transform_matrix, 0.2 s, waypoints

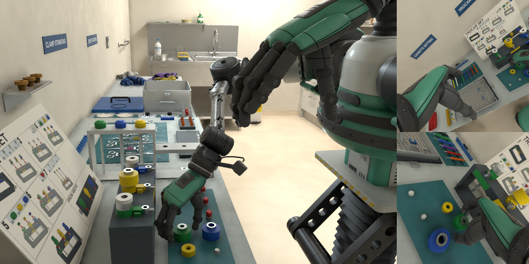R 434 8 24, 0 0 -100, 87 50 0, 56, tips 15 11 124, 23 82 125, 6 83 126, -10 40 66, -22 39 59. L 324 275 378, 0 0 -100, -100 0 0, 96, tips 15 12 123, 21 -106 124, 4 -106 125, -13 -107 122, -28 -104 102. Base. Camera 476 653 483, -11 -94 -32, -99 11 2
right matrix: -0.497 0.868 -0.002 0.434 0.868 0.497 0.003 0.008 0.003 0.000 -1.000 0.024; gripper: 0.056; thumb: 0.015 0.011 0.124; index: 0.023 0.082 0.125; middle: 0.006 0.083 0.126; ring: -0.010 0.040 0.066; little: -0.022 0.039 0.059
left matrix: 0.001 -1.000 -0.003 0.324 -1.000 -0.001 -0.002 0.275 0.002 0.003 -1.000 0.378; gripper: 0.096; thumb: 0.015 0.012 0.123; index: 0.021 -0.106 0.124; middle: 0.004 -0.106 0.125; ring: -0.013 -0.107 0.122; little: -0.028 -0.104 0.102
base: 0.000 0.000 0.000

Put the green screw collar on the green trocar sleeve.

right matrix: -0.497 0.868 -0.002 0.433 0.868 0.497 0.003 0.008 0.003 0.000 -1.000 0.025; index: 0.024 0.083 0.125; ring: -0.010 0.040 0.065; little: -0.021 0.039 0.058
left matrix: 0.001 -1.000 -0.003 0.324 -1.000 -0.001 -0.001 0.275 0.001 0.003 -1.000 0.378
